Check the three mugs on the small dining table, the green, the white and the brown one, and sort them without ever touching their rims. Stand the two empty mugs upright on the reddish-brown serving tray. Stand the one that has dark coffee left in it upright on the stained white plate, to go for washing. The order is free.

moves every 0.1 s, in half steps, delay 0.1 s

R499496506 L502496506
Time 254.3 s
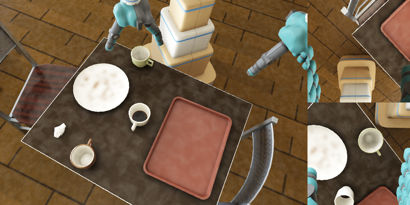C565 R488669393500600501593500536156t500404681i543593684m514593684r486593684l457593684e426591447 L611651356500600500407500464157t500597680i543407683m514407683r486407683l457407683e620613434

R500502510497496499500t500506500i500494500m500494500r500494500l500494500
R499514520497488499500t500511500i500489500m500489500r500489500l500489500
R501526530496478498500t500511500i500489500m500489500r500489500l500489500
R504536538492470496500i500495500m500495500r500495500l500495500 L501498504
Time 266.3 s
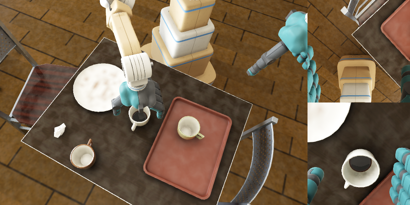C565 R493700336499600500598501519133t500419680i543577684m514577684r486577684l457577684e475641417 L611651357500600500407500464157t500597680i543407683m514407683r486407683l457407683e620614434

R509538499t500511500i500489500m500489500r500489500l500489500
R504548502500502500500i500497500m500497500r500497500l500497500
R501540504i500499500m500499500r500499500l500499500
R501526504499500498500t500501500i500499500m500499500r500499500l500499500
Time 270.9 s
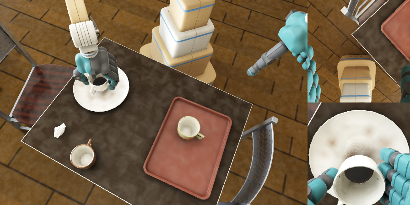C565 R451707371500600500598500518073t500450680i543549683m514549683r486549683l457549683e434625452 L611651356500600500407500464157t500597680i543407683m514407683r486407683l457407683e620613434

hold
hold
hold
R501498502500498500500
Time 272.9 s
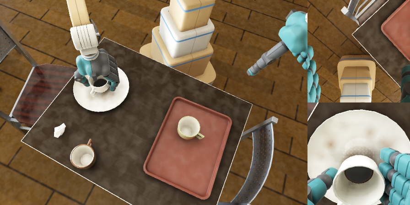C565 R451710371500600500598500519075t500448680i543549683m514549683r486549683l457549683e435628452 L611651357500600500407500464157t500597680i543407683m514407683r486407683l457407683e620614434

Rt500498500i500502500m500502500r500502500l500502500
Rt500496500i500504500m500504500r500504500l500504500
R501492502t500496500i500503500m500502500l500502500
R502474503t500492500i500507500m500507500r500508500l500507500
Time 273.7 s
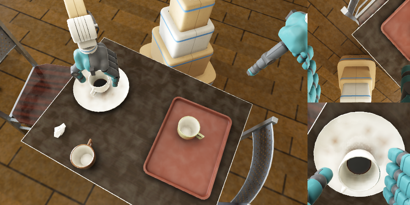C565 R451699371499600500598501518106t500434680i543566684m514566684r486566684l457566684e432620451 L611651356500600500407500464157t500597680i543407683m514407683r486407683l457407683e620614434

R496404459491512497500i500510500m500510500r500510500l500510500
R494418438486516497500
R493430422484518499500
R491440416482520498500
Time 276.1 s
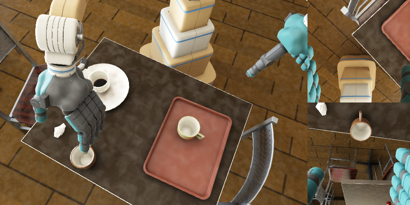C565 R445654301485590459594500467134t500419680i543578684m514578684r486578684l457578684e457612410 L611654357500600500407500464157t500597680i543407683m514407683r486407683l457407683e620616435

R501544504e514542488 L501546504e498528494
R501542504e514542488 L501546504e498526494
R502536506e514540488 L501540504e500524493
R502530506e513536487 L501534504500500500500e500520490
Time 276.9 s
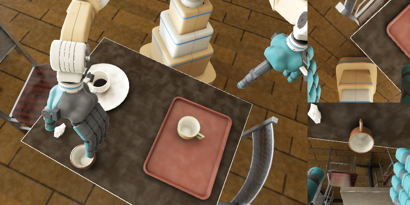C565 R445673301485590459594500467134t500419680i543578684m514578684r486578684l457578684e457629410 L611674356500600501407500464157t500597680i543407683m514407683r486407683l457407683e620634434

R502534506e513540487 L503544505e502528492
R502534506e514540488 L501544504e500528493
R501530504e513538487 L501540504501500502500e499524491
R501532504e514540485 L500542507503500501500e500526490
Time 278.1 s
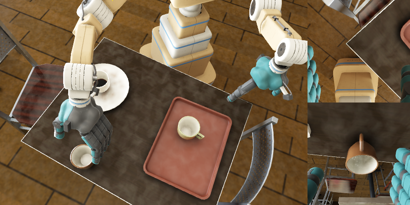C565 R445694301485590459594500467134t500419680i543578684m514578684r486578684l457578684e454652410 L611700356499600503407500464157t500597680i543407683m514407683r486407683l457407683e621661433

hold
hold
R509512499t500501500i500499500m500499500r500499500l500499500
R514526493t500507500i500494500m500494500r500494500l500494500
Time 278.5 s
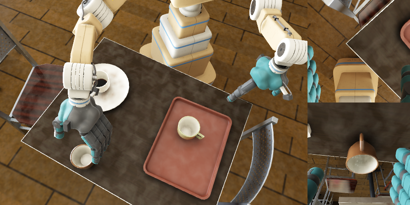C565 R445694301485590459594500466134t500419680i543578684m514578684r486578684l457578684e455652410 L611700356499600504407500464157t500597680i543407683m514407683r486407683l457407683e621660433

R507544486t500512500i500489500m500489500r500489500l500489500
R495554479t500512500i500489500m500489500r500489500l500489500
R494556477t500508500i500496500m500496500r500496500l500496500
R494548480i500499500m500499500r500499500l500499500
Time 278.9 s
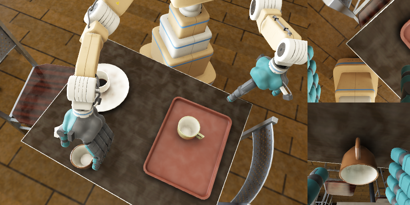C565 R446705296486590460594500467113t500429680i543568684m514568684r486568684l457568684e460656407 L611700356499600504407500464157t500597680i543407683m514407683r486407683l457407683e621660433

R495534486t500501500i500498500m500498500r500498500l500498500
R497522492t500504500i500496500m500496500r500496500l500496500
R498510501i500496500m500496500r500496500l500496500
R501498504t500502500i500499500m500499500r500499500l500499500
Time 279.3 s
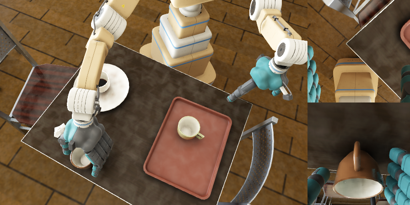C565 R445714292486590460594500467108t500432680i543566684m514566684r486566684l457566684e467656402 L611700356499600504407500464157t500597680i543407683m514407683r486407683l457407683e621660433

Rt500509500i500497500m500497500r500497500l500497500
Rt500502500i500498500m500498500r500498500l500498500
Rt500504500
R502498506i500498500m500498500r500498500l500498500
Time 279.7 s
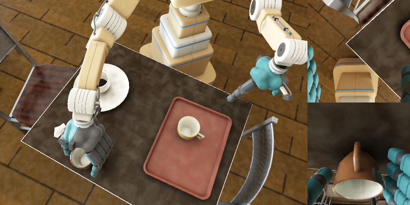C565 R445714292485590459594500467101t500436680i543563684m514563684r486563684l457563684e467657402 L611700356499600504407500464157t500597680i543407683m514407683r486407683l457407683e621660433

Rt500507500i500493500m500493500r500493500l500493500
R500498507t500512500i500488500m500488500r500488500l500488500
Rt500512500i500488500m500488500r500488500l500488500
Rt500512500i500488500m500488500r500488500l500488500
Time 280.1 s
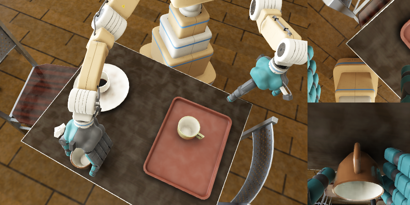C565 R444714292485590459594500467086t500443680i543555684m514555684r486555684l457555684e467657403 L611700356499600504407500464157t500597680i543407683m514407683r486407683l457407683e621660433

Rt500501500i500499500m500499500r500499500l500499500
Rt500507500i500498500m500498500r500498500l500498500
Rt500514498i500496499m500496499r500496499l500496499
Rt500518497i500493499m500493499r500493499l500493499
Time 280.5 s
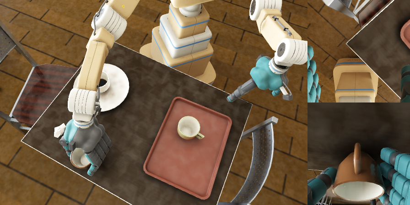C565 R444714292485590459594500467076t500448681i543550684m514550684r486550684l457550684e467657403 L611700356499600504407500464157t500597680i543407683m514407683r486407683l457407683e621660433

Rr500493499
R503490505t500518497i500491499m500491499r500490499l500491499
R503476505
R509458506
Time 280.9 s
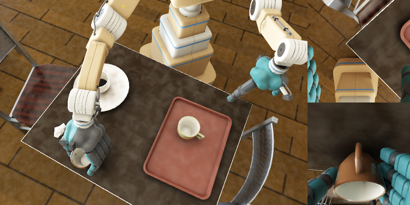C565 R445714292485590459594500467073t500451680i543549683m514549683r486549683l457549683e467657403 L611700356499600504407500464157t500597680i543407683m514407683r486407683l457407683e621660433

R534448504499496498500
R563450500500490500500
R589462495500486500500
R602478493500486500500
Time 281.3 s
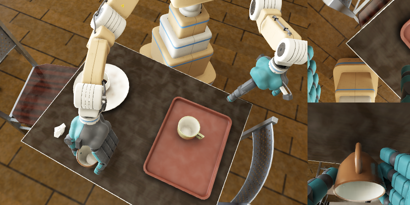C565 R454705291487590458596500472073t500451680i543549683m514549683r486549683l457549683e467656402 L611700356499600504407500464157t500597680i543407683m514407683r486407683l457407683e621660433

R608490494500484500500
R608494494500480500500 L501496504
R608494494499478498500
R608494494499478498500
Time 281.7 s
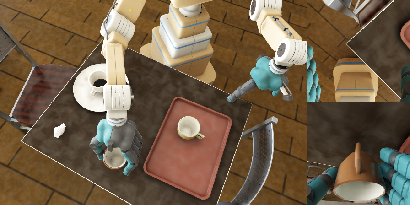C565 R478704289493590457599500485073t500451680i543549683m514549683r486549683l457549683e474660400 L611700356499600504407500464157t500597680i543407683m514407683r486407683l457407683e621660433

R606494496500478500500
R605492494500478500500
R606494493501480497500
R608494494501480497500
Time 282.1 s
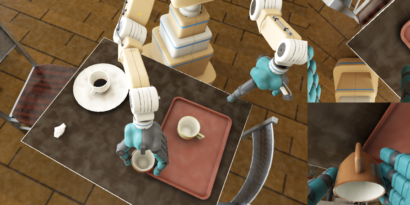C565 R501704287501590457600500502073t500451680i543549683m514549683r486549683l457549683e485663396 L611700356499600504407500464157t500597680i543407683m514407683r486407683l457407683e621660433

R608496494499482498500
R603498495499484498500
R591506496500486500500
R574512498498490501500
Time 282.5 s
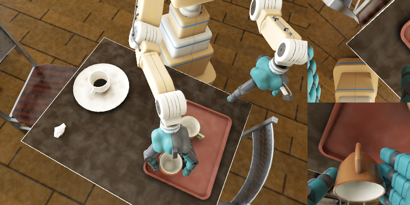C565 R525705284507590457599499515073t500451680i543549683m514549683r486549683l457549683e500663393 L611700356499600504407500464157t500597680i543407683m514407683r486407683l457407683e620660433

R547520502
R519522504499498498500
R505512504
hold
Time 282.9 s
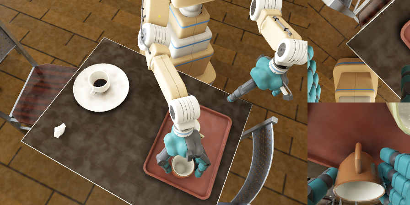C565 R534710283508590458598500519073t500451680i543549683m514549683r486549683l457549683e508663392 L611700356499600504407500464157t500597680i543407683m514407683r486407683l457407683e620660433

hold
R500492507
hold
hold
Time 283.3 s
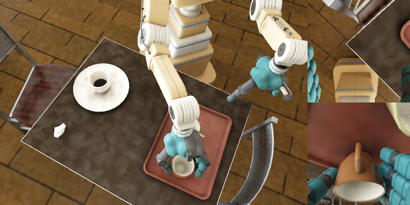C565 R534710284509590457598499519073t500451680i543549683m514549683r486549683l457549683e507664392 L611700356499600504407500464157t500597680i543407683m514407683r486407683l457407683e620660433

hold
R501498504
R501502504
R501504504
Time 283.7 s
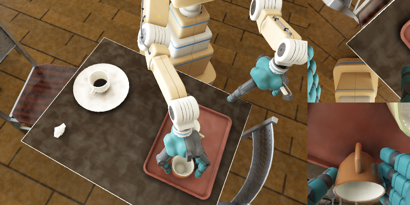C565 R534711283509590457598499519073t500451680i543549683m514549683r486549683l457549683e507664392 L611700356499600504407500464157t500597680i543407683m514407683r486407683l457407683e620660433

R499504506
R500504507
R502504506
R501502504
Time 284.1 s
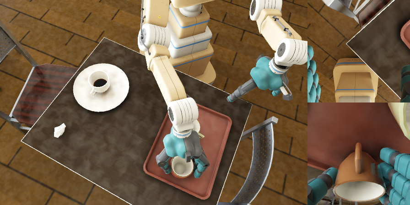C565 R534713284509590457598499519073t500451680i543549683m514549683r486549683l457549683e508664392 L611700356499600504407500464157t500597680i543407683m514407683r486407683l457407683e620660433

R501502504
R500494507
hold
R501494504
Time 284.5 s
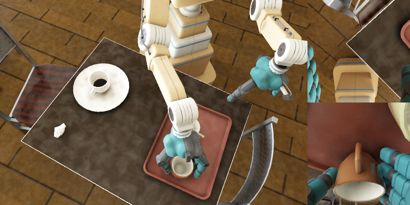C565 R534714284509590457598499519072t500451680i543549683m514549683r486549683l457549683e508665393 L611700356499600504407500464157t500597680i543407683m514407683r486407683l457407683e620660433

hold
hold
hold
Rt500516497r500491499l500492499
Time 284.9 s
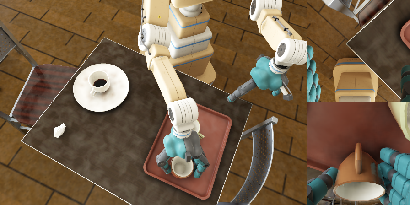C565 R534714284509590457598499519072t500451680i543549683m514549683r486549683l457549683e508665393 L611700356499600504407500464157t500597680i543407683m514407683r486407683l457407683e620660433

R501496504t500508499i500496500m500496500r500496500l500496500
R501498504t500499500i500501500m500501500r500501500l500501500
hold
Rt500499500i500502500m500502500r500502500l500502500
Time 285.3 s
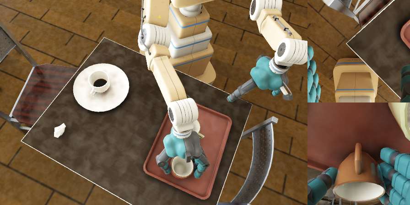C565 R534714283509590457598499519075t500449680i543550683m514550683r486550683l457550683e508665393 L611700356499600504407500464157t500597680i543407683m514407683r486407683l457407683e620660433

Rt500498500i500502500m500502500r500502500l500502500
Rt500497500i500503500m500503500r500504500l500503500
Rt500489500i500508500m500508500r500510500l500508500
Rt500485500i500512500m500512500r500514500l500512500
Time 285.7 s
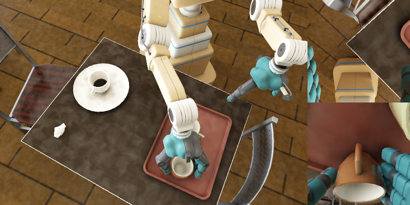C565 R534714283509590457598499519080t500447680i543553683m514553683r486553683l457553683e508665393 L611700356499600504407500464157t500597680i543407683m514407683r486407683l457407683e620660433

Ri500509500m500509500r500509500l500509500
R500494507t500492500
hold
hold
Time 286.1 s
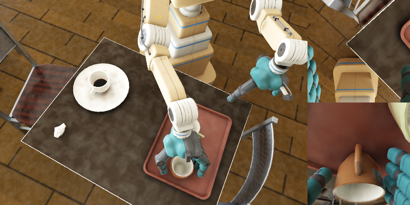C565 R534714284509590457598499519102t500435680i543563684m514563684r486563684l457563684e508665393 L611700356499600504407500464157t500597680i543407683m514407683r486407683l457407683e620660433

hold
R499480513t500498500i500502500m500502500r500502500l500502500
R497460521t500492500i500508500m500508500r500508500l500508500
R496438529t500487500i500513500m500513500r500513500l500513500
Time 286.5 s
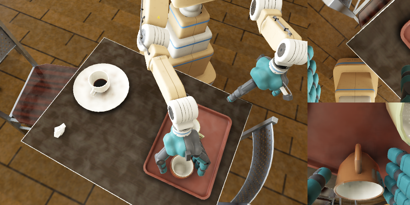C565 R533712285509590457598499519105t500433680i543564684m514564684r486564684l457564684e507666393 L611700356499600504407500464157t500597680i543407683m514407683r486407683l457407683e620660433

R494424538t500486500i500514500m500514500r500514500l500514500
R493416543501500502500i500509500m500509500r500509500l500509500
R491412547
R493416553
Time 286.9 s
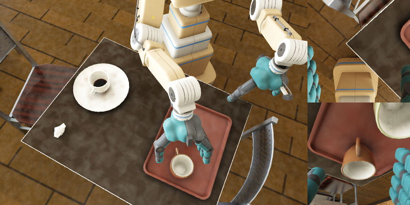C565 R532695293508590456598500519131t500421680i543578684m514578684r486578684l457578684e501667394 L611700356499600504407500464157t500597680i543407683m514407683r486407683l457407683e620660433

R493422558
R494432555
R494444548
R496460537
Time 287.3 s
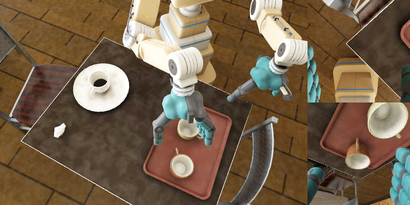C565 R530680304508590456598500519133t500419680i543578684m514578684r486578684l457578684e494666395 L611700356499600504407500464157t500597680i543407683m514407683r486407683l457407683e620660433

R498470526
R500482514
R500492507
hold
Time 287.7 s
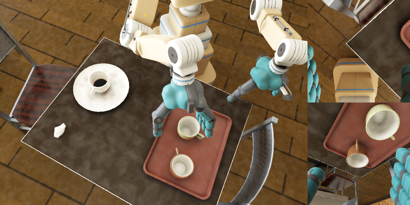C565 R530675308508590457598500519134t500419680i543578684m514578684r486578684l457578684e491664395 L611700356499600504407500464157t500597680i543407683m514407683r486407683l457407683e620660433

hold
hold
hold
hold
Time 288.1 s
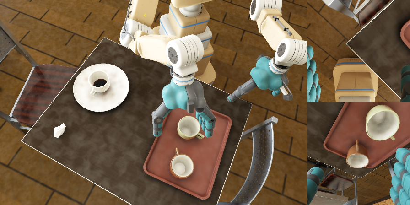C565 R530676309508590457598500519134t500419680i543578684m514578684r486578684l457578684e491664395 L611700356499600504407500464157t500597680i543407683m514407683r486407683l457407683e620660433

hold
hold
hold
hold
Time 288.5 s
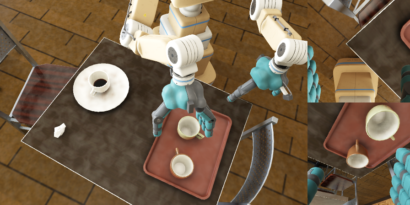C565 R530676308508590457598500519134t500419680i543578684m514578684r486578684l457578684e491664395 L611700356499600504407500464157t500597680i543407683m514407683r486407683l457407683e620660433

hold
hold
hold
hold
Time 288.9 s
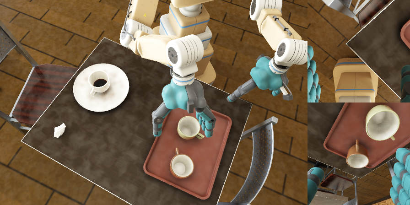C565 R530676308508590457598500519134t500419680i543578684m514578684r486578684l457578684e491664395 L611700356499600504407500464157t500597680i543407683m514407683r486407683l457407683e620660433

hold
hold
hold
hold
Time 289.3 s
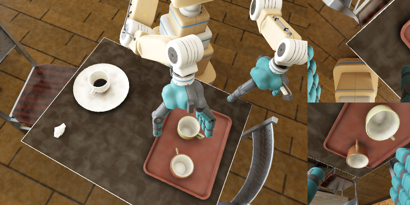C565 R530676308508590457598500519134t500419680i543578684m514578684r486578684l457578684e491664395 L611700356499600504407500464157t500597680i543407683m514407683r486407683l457407683e620660433

done
